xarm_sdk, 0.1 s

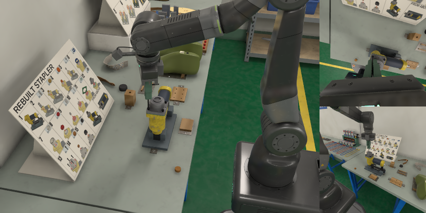R 470 -35 1020, 0 0 -100, 33 -94 0, 3. Base. Camera 261 821 1673, 15 -77 -62, -98 -20 1
arm.set_servo_cartesian([469.9, -34.8, 1019.6, 179.9, -0.1, 19.4])
arm.set_gripper_position(25)
base.move(0.0, 0.0, 0.0)

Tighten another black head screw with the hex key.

arm.set_servo_cartesian([469.7, -34.9, 1019.3, 179.8, 0.0, -7.6])
arm.set_gripper_position(1)
